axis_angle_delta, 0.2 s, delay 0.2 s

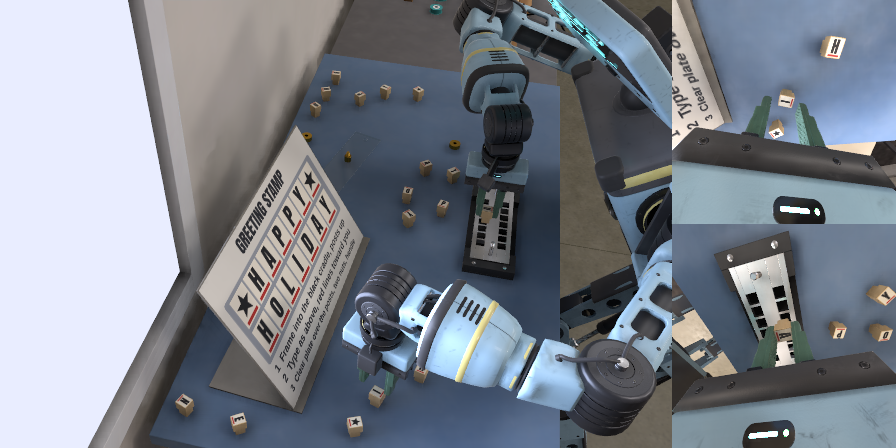R 351 22 78, 0 0 -100, 99 -12 0, 21. L 543 434 63, 0 -1 -100, -90 44 -1, 35. Base. Camera 563 1089 1033, 6 -72 -69, -99 -10 2

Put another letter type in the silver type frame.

right position: 0.1 -0.1 -1.0; gripper: 1.0
left position: 0.0 -0.1 0.0; rotation: 0.42 -0.87 0.25 0.2
base: 0.0 0.0 0.0
